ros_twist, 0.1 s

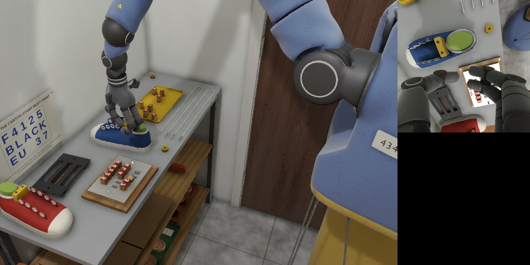R 230 -820 950, -1 -1 -100, 7 100 -1, 16, tips 0 -20 159, 15 18 160, -15 18 160. Base. Camera 856 -39 1670, -64 -47 -60, -61 80 2

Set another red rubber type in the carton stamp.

twist: {linear: {x: -0.236, y: -0.181, z: 0.003}, angular: {x: 0.06, y: -0.02, z: -0.38}}
gripper: {position: 0.016}
thumb: {thumb_x: 0.000, thumb_y: 0.000, thumb_z: 0.000}
index: {index_x: 0.000, index_y: 0.000, index_z: 0.000}
middle: {middle_x: 0.000, middle_y: 0.000, middle_z: 0.000}
cmd_vel: {linear: {x: 0.000, y: 0.000}, angular: {z: 0.00}}
